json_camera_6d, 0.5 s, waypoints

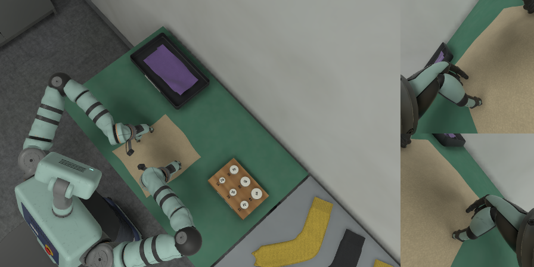R -113 157 1573, -1 32 95, 78 -59 21, 36, tips 13 6 105, 13 73 106, 5 36 62. L -236 10 1621, -1 32 95, -78 58 -21, 36, tips 13 -6 105, 13 -73 105, 5 -37 62. Base. Camera 1555, 1 -32 -95
{"right": {"position": [-0.113, 0.157, 1.573], "rotation": [-0.625, -0.743, 0.242, 0.781, -0.589, 0.208], "gripper": 0.036, "thumb": [0.013, 0.006, 0.105], "index": [0.013, 0.073, 0.106], "middle": [0.005, 0.036, 0.062]}, "left": {"position": [-0.236, 0.010, 1.621], "rotation": [0.620, 0.747, -0.240, -0.784, 0.585, -0.207], "gripper": 0.036, "thumb": [0.013, -0.006, 0.105], "index": [0.013, -0.073, 0.105], "middle": [0.005, -0.037, 0.062]}, "base": [0.000, 0.000, 0.000]}

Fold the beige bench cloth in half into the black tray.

{"right": {"position": [-0.113, 0.159, 1.577], "rotation": [-0.624, -0.743, 0.242, 0.781, -0.589, 0.209], "gripper": 0.036, "thumb": [0.013, 0.006, 0.105], "index": [0.013, 0.073, 0.106], "middle": [0.005, 0.036, 0.062]}, "left": {"position": [-0.237, 0.011, 1.623], "rotation": [0.620, 0.747, -0.240, -0.784, 0.584, -0.208], "gripper": 0.036, "thumb": [0.013, -0.006, 0.105], "index": [0.013, -0.073, 0.105], "middle": [0.005, -0.037, 0.062]}, "base": [0.000, 0.000, 0.000]}
